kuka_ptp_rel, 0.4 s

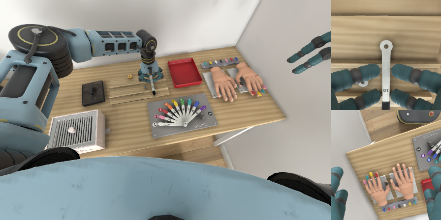R joints 3 132 11 108 -46 88 110, 385 -352 1163, 0 0 -100, 0 100 0, 112, tips 19 -66 131, 19 66 131, -19 66 131, -19 -66 131. L joints 91 22 -113 69 -80 69 -27, 555 129 853, -1 0 -100, 30 -95 0, 12, tips 19 14 109, 19 -14 109, -19 -14 109, -19 14 109. Torso joints 697. Base. Head 6 63. Camera 117 6 1377, 45 5 -89, 11 -99 0

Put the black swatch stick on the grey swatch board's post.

L: PTP_REL {A1 -0.47, A2 -0.06, A3 -0.27, A4 0.44, A5 -0.41, A6 -0.65, A7 0.60}
L: GRIP(12.2)
